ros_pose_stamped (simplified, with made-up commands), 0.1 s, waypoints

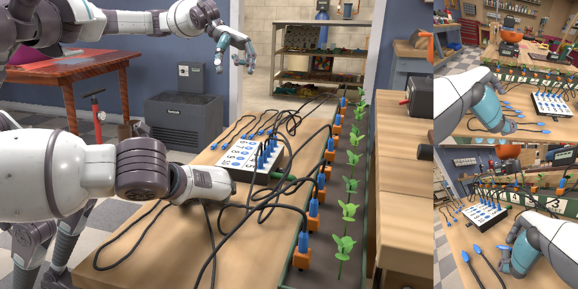R 791 -202 -2, -32 55 -77, 86 51 1, 7, tips 26 37 131, 27 76 132, 9 54 90. L 692 286 192, 18 -62 -76, -96 -28 0, 50, tips 21 -9 153, 21 -106 154, 8 -54 93. Base. Camera 1084 -857 409, -35 86 -37, 93 37 0
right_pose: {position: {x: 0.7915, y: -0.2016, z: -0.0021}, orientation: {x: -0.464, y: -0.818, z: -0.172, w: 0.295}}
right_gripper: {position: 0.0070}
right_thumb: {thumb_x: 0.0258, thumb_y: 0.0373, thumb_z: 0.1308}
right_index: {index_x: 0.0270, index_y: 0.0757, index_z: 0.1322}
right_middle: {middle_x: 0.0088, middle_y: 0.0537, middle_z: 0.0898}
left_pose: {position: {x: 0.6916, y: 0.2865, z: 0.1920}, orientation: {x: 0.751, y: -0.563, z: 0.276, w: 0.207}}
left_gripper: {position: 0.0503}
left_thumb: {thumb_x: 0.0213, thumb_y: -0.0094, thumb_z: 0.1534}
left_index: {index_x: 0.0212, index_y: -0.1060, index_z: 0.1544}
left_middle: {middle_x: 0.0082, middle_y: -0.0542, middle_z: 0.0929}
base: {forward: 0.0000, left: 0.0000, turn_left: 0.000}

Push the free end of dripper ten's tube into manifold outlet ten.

right_pose: {position: {x: 0.7902, y: -0.2023, z: -0.0020}, orientation: {x: -0.430, y: -0.836, z: -0.162, w: 0.300}}
right_gripper: {position: 0.0000}
right_thumb: {thumb_x: 0.0248, thumb_y: 0.0440, thumb_z: 0.1294}
right_index: {index_x: 0.0274, index_y: 0.0701, index_z: 0.1309}
right_middle: {middle_x: 0.0088, middle_y: 0.0538, middle_z: 0.0859}
left_pose: {position: {x: 0.6922, y: 0.2864, z: 0.1917}, orientation: {x: 0.751, y: -0.563, z: 0.276, w: 0.207}}
left_gripper: {position: 0.0490}
left_thumb: {thumb_x: 0.0228, thumb_y: -0.0101, thumb_z: 0.1529}
left_index: {index_x: 0.0213, index_y: -0.1061, index_z: 0.1544}
left_middle: {middle_x: 0.0081, middle_y: -0.0537, middle_z: 0.0925}
base: {forward: 0.0004, left: -0.0002, turn_left: 0.000}
